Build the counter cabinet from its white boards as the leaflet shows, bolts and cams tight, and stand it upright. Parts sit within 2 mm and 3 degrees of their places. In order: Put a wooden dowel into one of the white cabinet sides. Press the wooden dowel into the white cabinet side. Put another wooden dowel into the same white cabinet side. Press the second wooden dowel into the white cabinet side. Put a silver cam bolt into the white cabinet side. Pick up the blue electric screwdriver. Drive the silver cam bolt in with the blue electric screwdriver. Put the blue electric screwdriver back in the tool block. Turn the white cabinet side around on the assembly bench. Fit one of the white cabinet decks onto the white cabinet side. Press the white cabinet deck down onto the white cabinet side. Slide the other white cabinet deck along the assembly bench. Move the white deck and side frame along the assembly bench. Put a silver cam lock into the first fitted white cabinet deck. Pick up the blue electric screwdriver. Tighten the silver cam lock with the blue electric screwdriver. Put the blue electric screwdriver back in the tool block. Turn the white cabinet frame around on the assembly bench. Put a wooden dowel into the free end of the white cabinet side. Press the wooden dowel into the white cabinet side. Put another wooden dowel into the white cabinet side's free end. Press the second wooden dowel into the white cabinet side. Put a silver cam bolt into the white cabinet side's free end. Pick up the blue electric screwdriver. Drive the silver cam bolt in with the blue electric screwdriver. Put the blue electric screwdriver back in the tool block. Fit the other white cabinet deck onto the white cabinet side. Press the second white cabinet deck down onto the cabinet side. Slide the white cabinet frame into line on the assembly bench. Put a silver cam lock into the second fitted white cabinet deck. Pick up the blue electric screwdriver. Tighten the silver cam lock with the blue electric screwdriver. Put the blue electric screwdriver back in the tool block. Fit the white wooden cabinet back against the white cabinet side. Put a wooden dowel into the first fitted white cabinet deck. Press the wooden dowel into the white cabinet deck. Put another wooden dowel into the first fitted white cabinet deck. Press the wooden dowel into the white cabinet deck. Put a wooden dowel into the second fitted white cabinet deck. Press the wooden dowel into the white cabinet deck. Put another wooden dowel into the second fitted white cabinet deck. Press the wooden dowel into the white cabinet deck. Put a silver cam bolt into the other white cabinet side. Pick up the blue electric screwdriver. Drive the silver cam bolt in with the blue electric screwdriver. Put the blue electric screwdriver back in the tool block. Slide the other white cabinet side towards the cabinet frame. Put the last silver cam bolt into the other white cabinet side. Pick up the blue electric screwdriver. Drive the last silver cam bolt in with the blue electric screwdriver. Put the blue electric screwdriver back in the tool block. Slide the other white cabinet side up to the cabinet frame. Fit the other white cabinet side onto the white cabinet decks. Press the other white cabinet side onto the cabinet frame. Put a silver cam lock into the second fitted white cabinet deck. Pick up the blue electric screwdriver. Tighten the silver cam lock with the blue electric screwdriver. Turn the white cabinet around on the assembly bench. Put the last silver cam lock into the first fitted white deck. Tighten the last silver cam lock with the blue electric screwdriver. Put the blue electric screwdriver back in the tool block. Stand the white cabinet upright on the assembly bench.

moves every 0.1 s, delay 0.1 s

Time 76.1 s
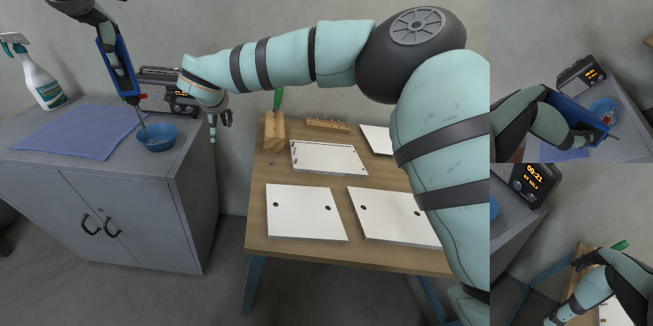C543 R487574369499600502535499593074t513495605i517582606m503582605e543510310 L439531359500600501524501403036t519486604i517437605m503438605e408521280 E486532

R508496498506525504500t499511500i500491500m500488500
R510497498506527504500t499511500i500490500m500488500
R512498498506527504500t500514500i501490500m500488500
R513500498506527504500t500512500i501490500m500488500
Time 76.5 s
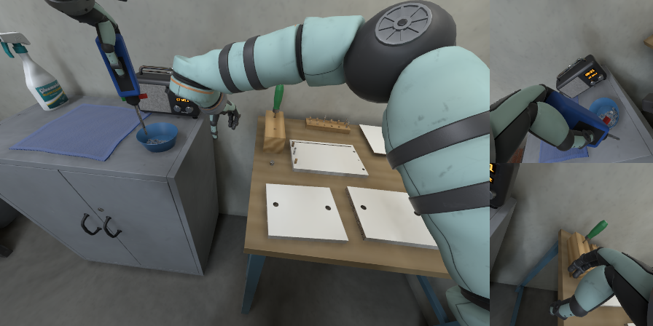C543 R490573369495599511568495573047t512510605i517570606m504567605e538510309 L439531359500600501524501403036t519486604i517437605m503438605e408521280 E486532

R514500498506528503500t500509500i500490500m500495500
R514501498506527503500t500503500i500494500m500495500
R514501499506527504500t500499500i500498500m500499500
R515502499506527504500t501505499i500495499m500496499
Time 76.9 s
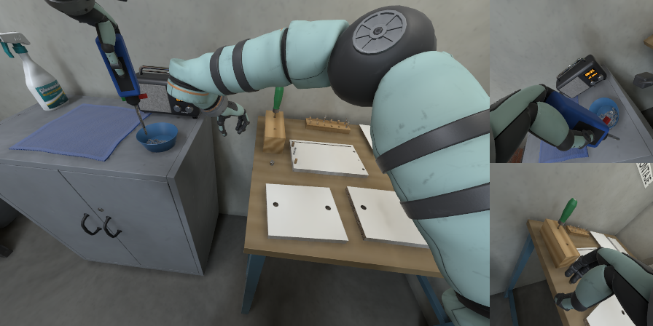C543 R496573369497597522592494539027t513519605i518560606m504559605e535512309 L439531359500600501524501403036t519486604i517437605m503438605e408521280 E486532

R516502498506527504500t500502500i500498500m500499500
R516502498506527504500t501508498i500493498m500497499
R515502499506527504500t500499500i500501500m500501500
R515503499506528504500t500499500i500501500
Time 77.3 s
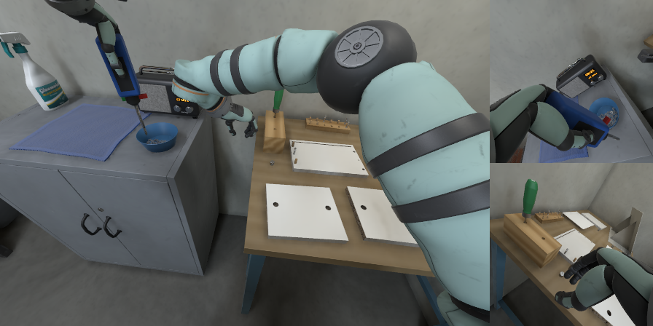C543 R502575370501595531600499498020t513523604i518555605m504556605e533515310 L439531359500600501524501403036t519486604i517437605m503438605e408521280 E486532

R516503498506528504500
R516503498506527504500
R516503499505527504500
R516503499505527503500
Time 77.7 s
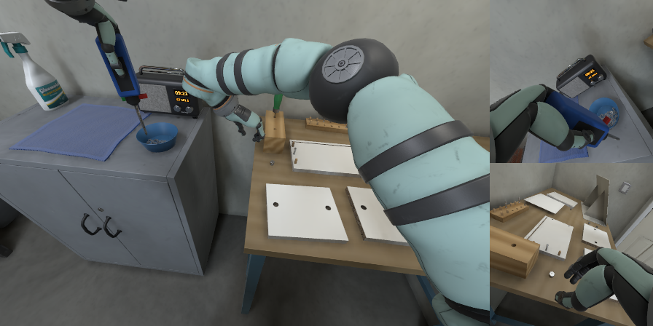C543 R509577370510592537590507457024t513522604i518557605m504558605e533519312 L439531359500600501524501403036t519486604i517437605m503438605e408521280 E486532

R516504499506527503500
R517504499506527504500
R517504499506527504500
R516504499506527504500
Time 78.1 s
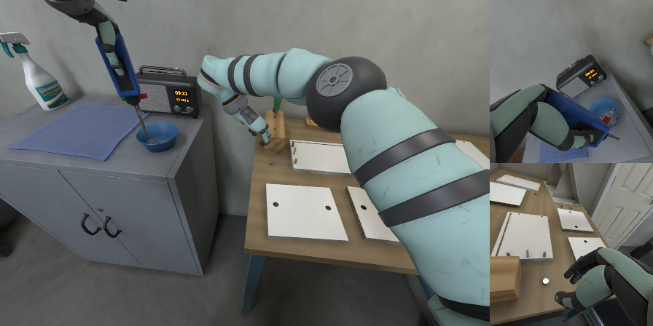C543 R516579370521590539564517425024t513522604i518557605m504558605e535524314 L439531359500600501524501403036t519486604i517437605m503438605e408521279 E486532

R517504499506527504500
R517504498506527504500
R516504498506527504500
R516504499506527504500
